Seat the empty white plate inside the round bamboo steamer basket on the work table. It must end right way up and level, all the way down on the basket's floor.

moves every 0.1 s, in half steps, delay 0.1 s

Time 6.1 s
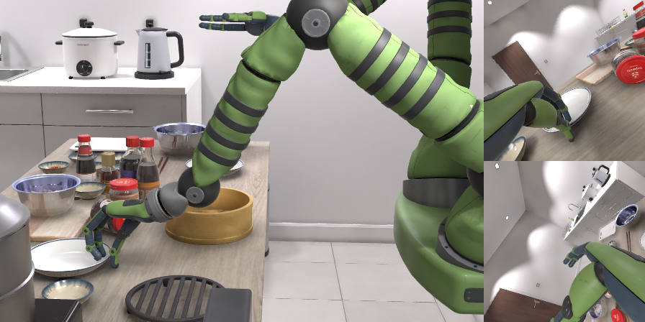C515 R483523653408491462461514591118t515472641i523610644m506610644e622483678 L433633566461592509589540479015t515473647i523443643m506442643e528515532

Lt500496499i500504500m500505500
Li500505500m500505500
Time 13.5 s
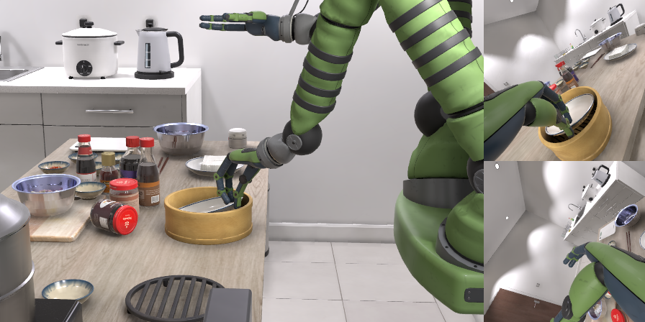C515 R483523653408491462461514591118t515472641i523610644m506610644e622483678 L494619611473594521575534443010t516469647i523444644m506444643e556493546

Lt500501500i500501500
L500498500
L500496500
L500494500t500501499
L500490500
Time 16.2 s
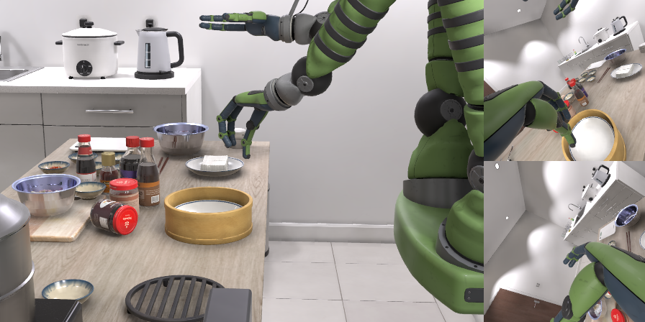C515 R483523653408491462461514591118t515472641i523610644m506610644e622483678 L497587609471593523574537444030t515482647i523437644m506436643e578481528

hold
hold
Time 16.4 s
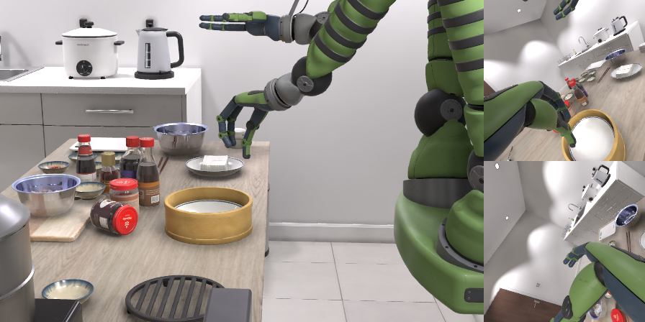C515 R483523653408491462461514591118t515472641i523610644m506610644e622483678 L497587609471593523574537444030t515482647i523437644m506436643e578481528

hold
hold
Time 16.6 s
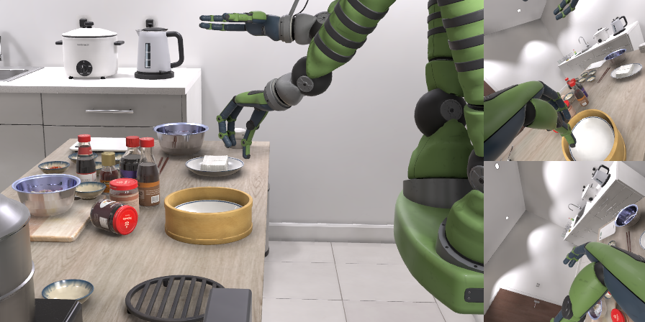C515 R483523653408491462461514591118t515472641i523610644m506610644e622483678 L497587609471593523574537444030t515482647i523437644m506436643e578481528

done
